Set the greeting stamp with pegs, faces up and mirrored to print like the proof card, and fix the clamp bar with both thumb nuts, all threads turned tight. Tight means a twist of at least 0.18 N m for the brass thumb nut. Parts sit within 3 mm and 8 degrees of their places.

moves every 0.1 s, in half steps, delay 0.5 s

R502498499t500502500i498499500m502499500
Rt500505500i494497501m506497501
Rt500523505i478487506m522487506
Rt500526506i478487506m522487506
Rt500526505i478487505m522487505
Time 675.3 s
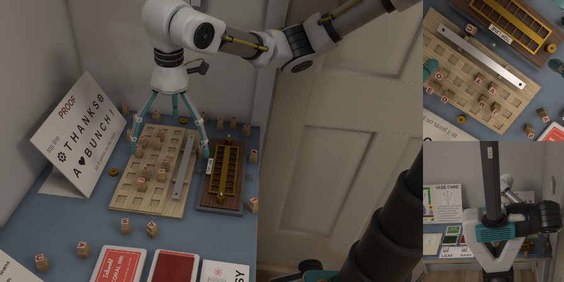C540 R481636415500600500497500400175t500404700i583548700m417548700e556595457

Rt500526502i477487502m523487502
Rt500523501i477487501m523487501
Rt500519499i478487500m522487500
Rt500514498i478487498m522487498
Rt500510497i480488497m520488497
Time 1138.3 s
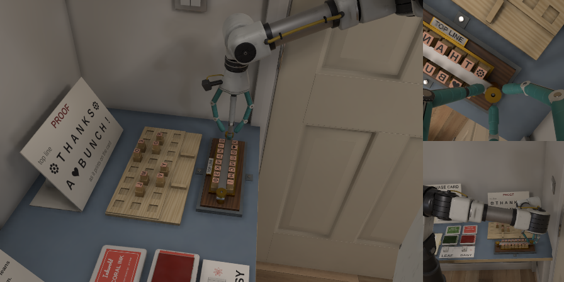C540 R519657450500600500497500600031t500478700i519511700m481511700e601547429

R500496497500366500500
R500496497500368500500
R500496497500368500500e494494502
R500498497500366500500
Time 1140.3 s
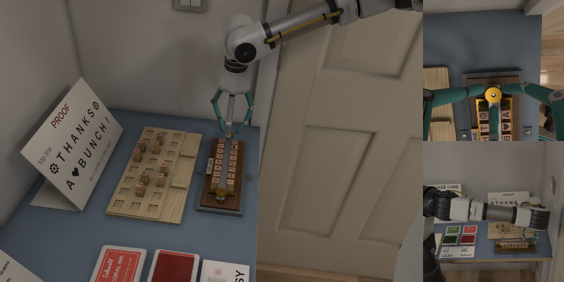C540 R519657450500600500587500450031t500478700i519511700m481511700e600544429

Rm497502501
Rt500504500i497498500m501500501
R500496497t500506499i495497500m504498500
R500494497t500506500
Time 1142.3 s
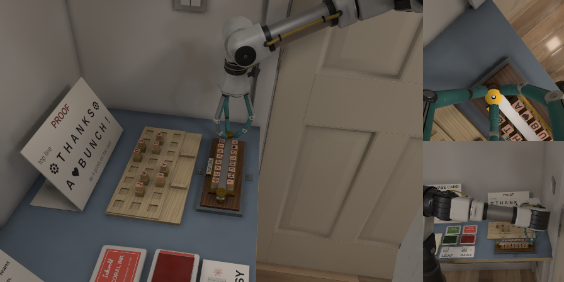C540 R519658450500600500512500401020t500484699i515508699m486509699e600545429

R500494497500634500500
R500494497502634499500
R502494499502634499500e500498500
R500494497502634499500
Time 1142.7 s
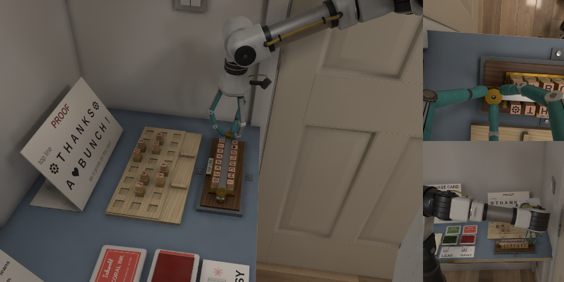C540 R519658450500600500429500430020t500484699i514508699m486509699e600546429

R502494499500634500500
R502494499500634500500i486496495m511491495
R502494499500634500500
R503494497500634500500
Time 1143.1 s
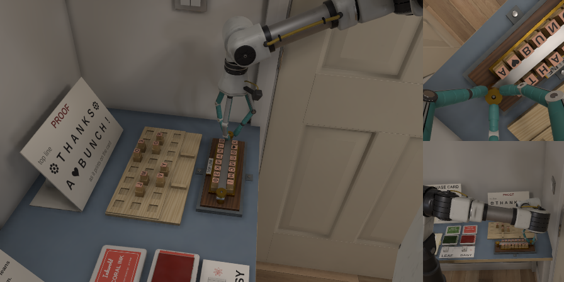C540 R519658450500600500400500504020t500484699i515508699m486509699e600547429

R502494499503634500500
R503494497503634500500e504500499
R502494496502634499500
R502494499500634500500
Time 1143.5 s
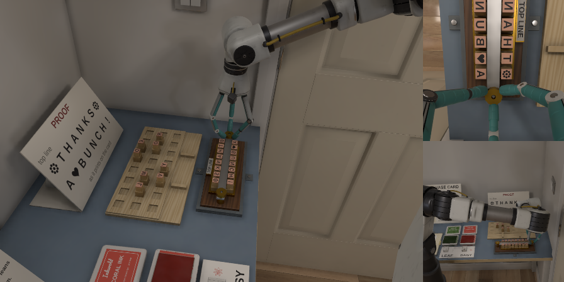C540 R519658450500600499427501568020t500484699i515508699m486508699e600547429

R502494499500634500500
R502494496501630502500
R502494496500612500500
R502494496500586500500e500500500
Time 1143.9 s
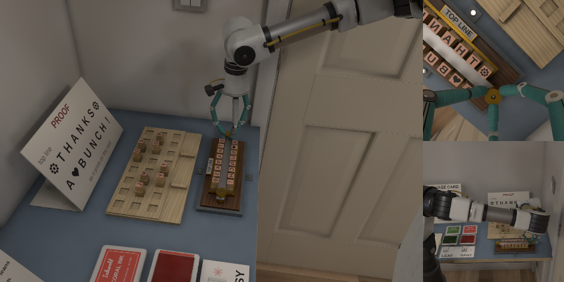C540 R519659450500600500509500600020t500483699i514508699m486508699e601548428

R502494496500552500500
hold
hold
hold
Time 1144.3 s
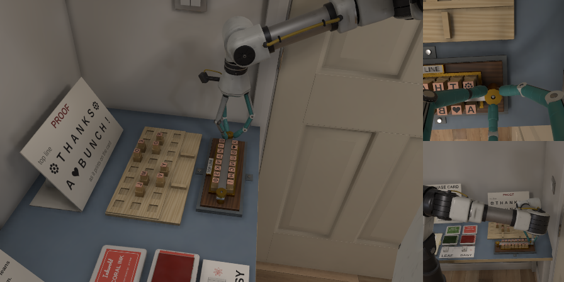C540 R519659450500600500578500563020t500483699i514508699m486508699e601549428

hold
Rt500504499i493498498m506496498
Rt500499500i500499500m500500501
Ri501501500m499500500
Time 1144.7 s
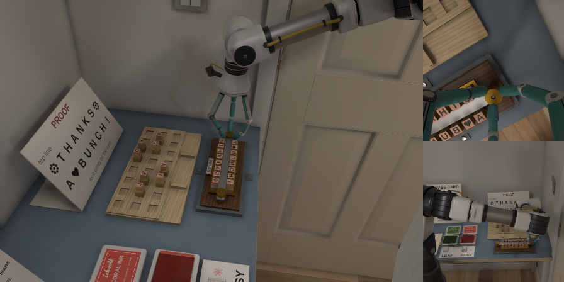C540 R519659450500600500593501536020t500483699i514508699m486508699e601548428

R500494497t500499500i501501500m499501500
Rt500498499i501502499m498501499
Rt500498500i502501500m498501500
Rt500498500m498501500
Ri502501500m498501500
R500494497502488499500t500499500i501501500
R500490497500468500500m499501500
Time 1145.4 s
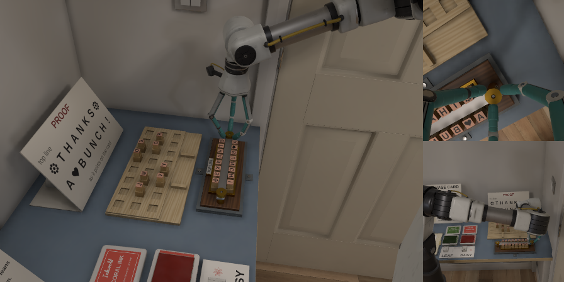C540 R519658450500600500593501536025t500481699i516509699m484509700e601548428

R500488497500436500500
R503488497500404500500
R502490496500380500500
R500494497500370500500e497490503
R500496497500366500500
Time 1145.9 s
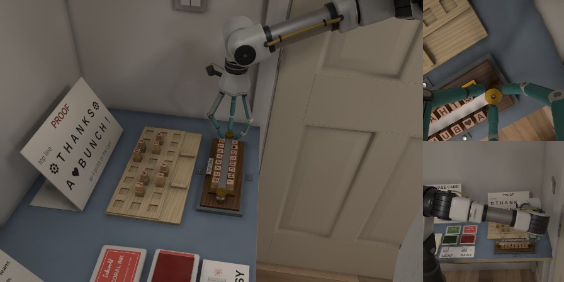C540 R519658450500600500592500540030t500479699i518510699m481510699e601548428

R500496497500366500500
R502498496500366500500
R500496497500366500500
R500498497500366500500
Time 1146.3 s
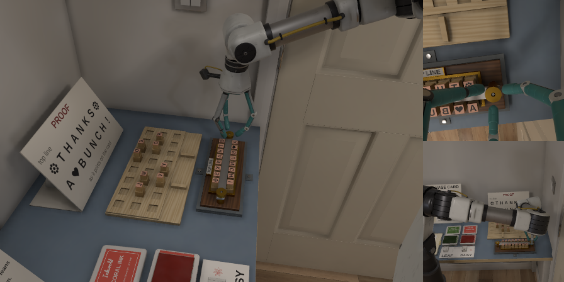C540 R519657450500600500563500578030t500478699i518511699m481511700e602548428

R500496497500366500500
R500496497500366500500e494494502
R500496497500366500500
R500496497500366500500
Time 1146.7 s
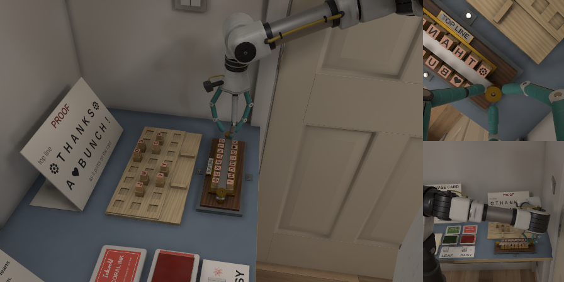C540 R519656450500600500487500599030t500478699i518511699m481511700e601546429

R500498497500368500500
R502498496500368500500
R500498497500366500500
R502498496500366500500e494494502
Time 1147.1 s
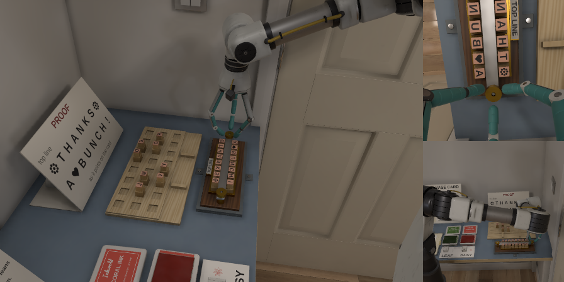C540 R519656450500600500419500558030t500478699i518511699m481511700e601546429

R500498497500366500500
R500496497500366500500
R502496499500366500500
R502496499500366500500
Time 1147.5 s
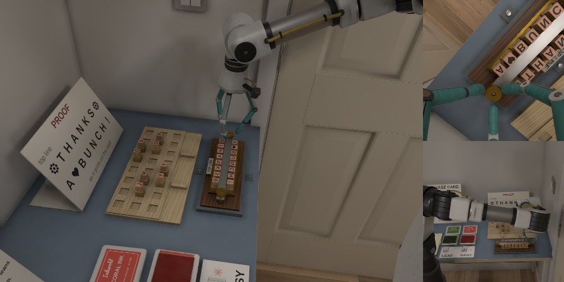C540 R519656450500600500404500472030t500478699i518511699m481511700e601546429

R500496497500366500500
R500498497500366500500
R502498496501366502500e497492503
R502498496501366502500
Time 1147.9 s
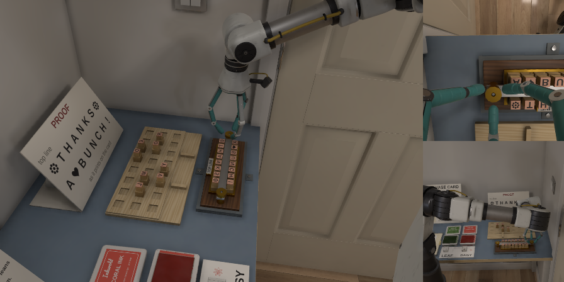C540 R519656450500600500446500416030t500478699i518511699m481511700e600545429

R502496496501368502500
R500500497500380500500
R500506497500400500500
R500508497500432500500
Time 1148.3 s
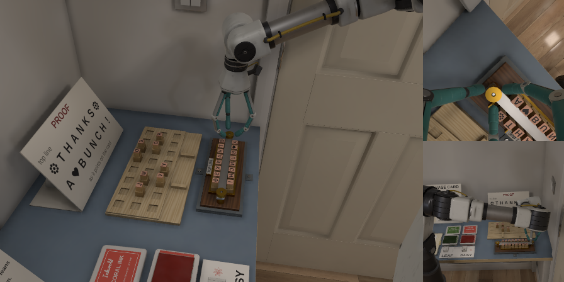C540 R519656450500600500525499403030t500478699i518511699m481511700e600545429

R500506497500464500500
hold
hold
R503498497
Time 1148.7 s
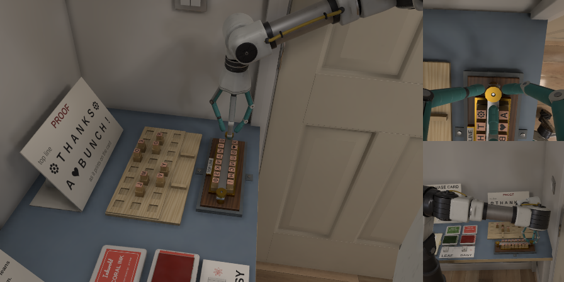C540 R519656450500600500586500450030t500478699i518511699m481511700e600543429

hold
Rt500504500i497498500m504498500
R502500496
Rt500504500i497498500
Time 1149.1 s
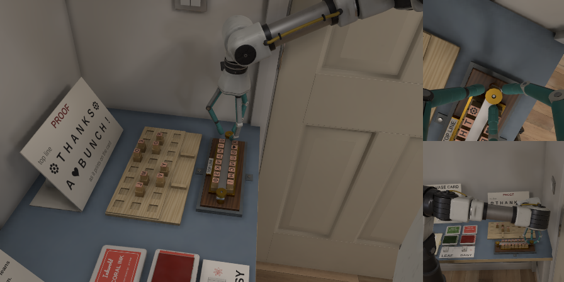C540 R519658450500600500598500478029t500478699i518511699m482510699e599544429

Rt500499500i497498500m500501500
R502498496503512500500i497498500
R502498496502532499500t500501500i500501500m501500500
R500496497500564500500t500505499i495498498m506496498
R500496497500596500500t500507499i494497498m507495498
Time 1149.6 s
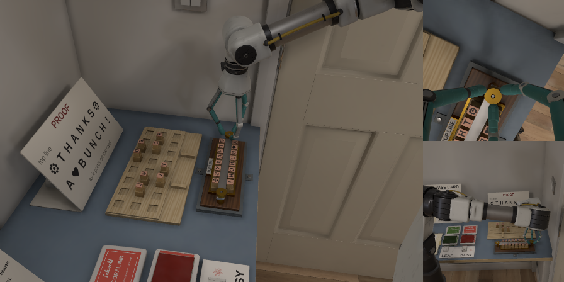C540 R519658450500600500598500478024t500481699i516509699m484509699e599544429

R502498499500620500500t500504499i494497498m505497498
R500496497500630500500t500504499i493497498m506496498e496498501
R500496497500634500500t500505498i492497497m507495497
R500496497502634499500t500506498i491497497m509494497
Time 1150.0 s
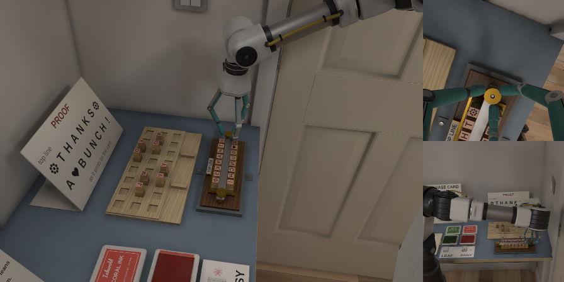C540 R519658450500600500592500462023t500481699i515508699m485509699e599544429

R500496497502634499500t500507498i489497497m510493497
R500496497502634499500t500505498i491498497m508494497
R502496499500634500500
R502496499500634500500
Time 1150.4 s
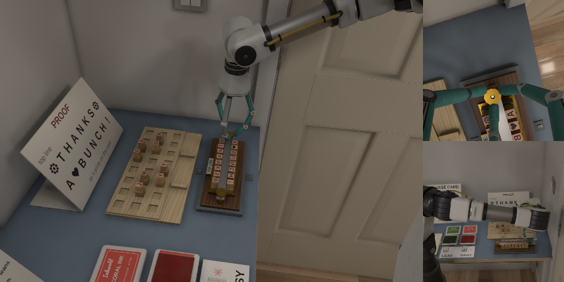C540 R519658450500600500550500414021t500482699i515507699m486509699e600545429

R502496499500634500500t500504499
R502496499502634499500e500500500
R500496497502634499500
R502496499502634499500t500505499i488497497m510492496
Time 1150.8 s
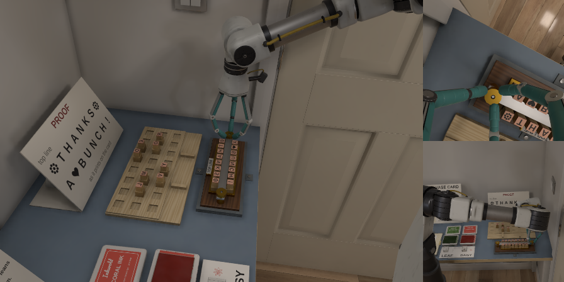C540 R519658450501600500472500404021t500483699i514507699m486509699e599545429

R503496497500634500500t500507498i487496496m511491496
R503496497500634500500i486496496
R503496497500634500500
R502496499502634499500m512491495e502502499
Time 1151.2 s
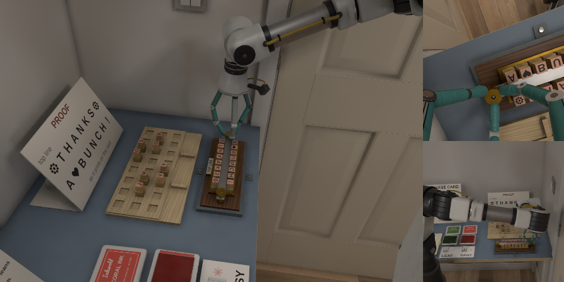C540 R519658450500600499411500455021t500483698i515508699m486510699e600546429

R503496497502634499500
R503496497500634500500i487497496
R503496497500634500500
R503496497500634500500e500500500
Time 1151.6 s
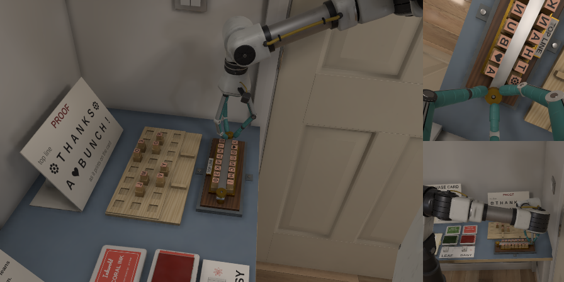C540 R519658450500600499410500543020t500484699i514508699m486510699e601547429

R503496497502634499500
R503496497502634499500
R503496497500634500500i485497495
R503496497500634500500
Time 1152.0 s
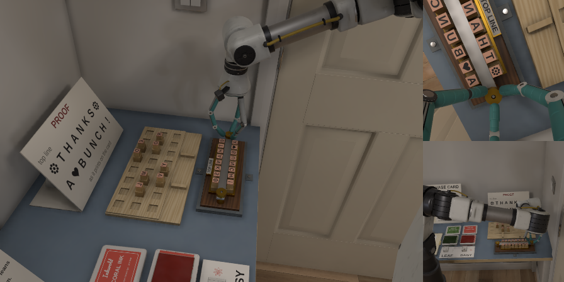C540 R519658450500600499460500592020t500484699i515508699m487510699e601547429

R502496496500622500500
R502496496502600499500
R502496496502568499500
R502496496500536500500t500506498i487499496m511493496
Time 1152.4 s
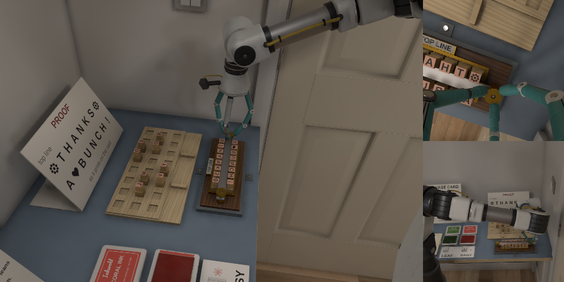C540 R519658450500600500539500592020t500483699i514508699m487509699e601548428

R502496496500514500500t500507498i486498496m512493496
Rt500506499i488499497m510494497
Rt500504499i490499497m509495497
Rt500505499i489499497m510494496
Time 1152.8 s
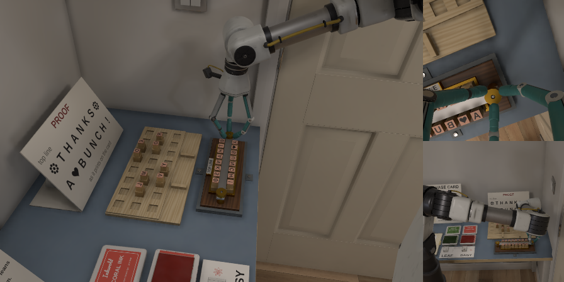C540 R519659450500600500589500545020t500483699i514508699m486509699e601549428

Rt500503499i494499498m505497498
Rt500500499i499500500m500499500
Rt500499500i501500500m499500500
R502496496t500498500i501501500m498501500
Rt500498500i501502500m498501500
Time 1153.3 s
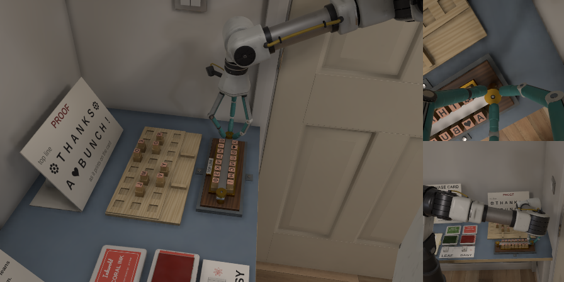C540 R519658450500600500593500536023t500482699i515508699m485509699e601549428

Ri501502500m498501500
Rt500499500
R500496497m499501500
R500494497501488502500i501501500m498501500e497494503
R500490497501466502500t500499500i502501500
R500486497500436500500m499500500
R500488497500404500500
R500490497500380500500
R500494497500370500500
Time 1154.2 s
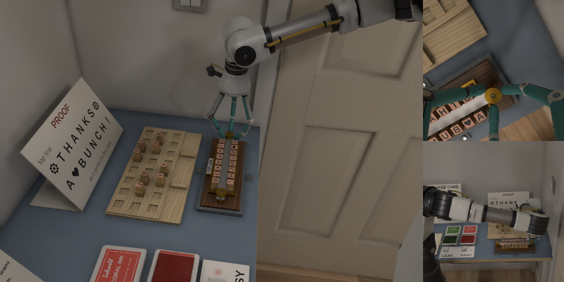C540 R519658450500600500593500537028t500479699i517510699m483511699e602549428

R500496497500366500500
R500496497500366500500e493492504
R500496497500366500500
R502496499500366500500
